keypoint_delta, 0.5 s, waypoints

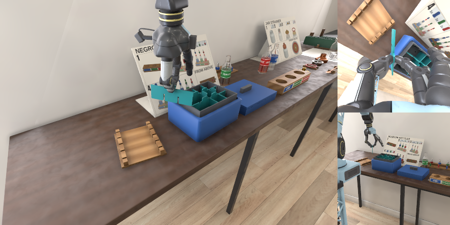R 4 239 506, 0 99 13, 34 -12 93, 0, tips 0 -11 175, 30 96 176, 0 9 178, -30 97 175. Camera 452, -2 56 83, 100 3 0

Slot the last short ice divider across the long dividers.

R573492557506500504523500492t500524487i500500500m500462476r500497501
